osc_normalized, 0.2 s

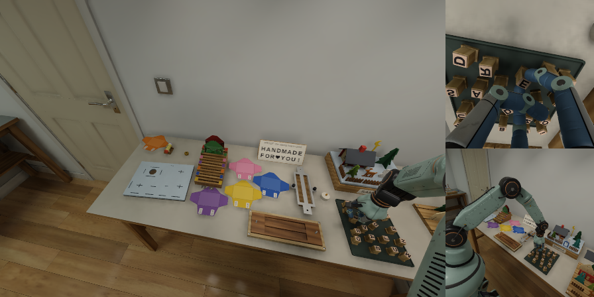R 448 -257 41, 0 0 -100, 94 -33 0, 26, tips 0 28 103, 15 8 148, -15 8 148. Base. Head 11 44. Camera 52 226 737, 70 14 -70, 19 -98 0

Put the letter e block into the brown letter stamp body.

[0.000, 0.000, 0.048, 0.000, 0.000, 0.000, 0.84, 0.000, 0.000, 0.000, 0.000, 0.000, 0.000, 0.000, 0.000, 0.000, 0.000, 0.000, 0.000, 0.000, 0.000]
